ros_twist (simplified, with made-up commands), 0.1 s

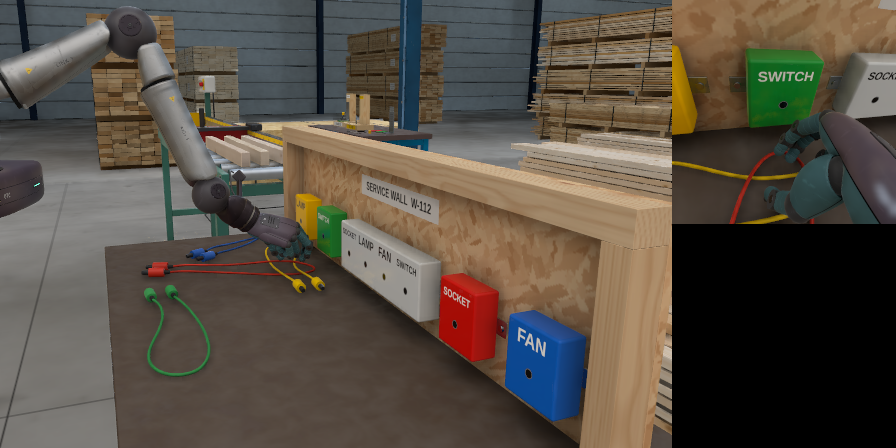R 660 170 36, 22 48 -85, 97 -21 13, 35, tips 15 22 124, 24 71 125, 6 72 125, -10 40 66, -21 39 60. Base. Camera 701 -1123 412, 4 97 -23, 100 -5 0

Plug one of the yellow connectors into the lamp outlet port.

twist: {linear: {x: -0.066, y: -0.009, z: -0.019}, angular: {x: 0.00, y: 0.00, z: 0.00}}
gripper: {position: 0.034}
thumb: {thumb_x: 0.000, thumb_y: 0.000, thumb_z: 0.000}
index: {index_x: 0.000, index_y: 0.000, index_z: 0.000}
middle: {middle_x: 0.000, middle_y: 0.000, middle_z: 0.000}
ring: {ring_x: 0.000, ring_y: 0.000, ring_z: 0.000}
little: {little_x: 0.000, little_y: 0.000, little_z: 0.000}
cmd_vel: {linear: {x: 0.000, y: 0.000}, angular: {z: 0.00}}
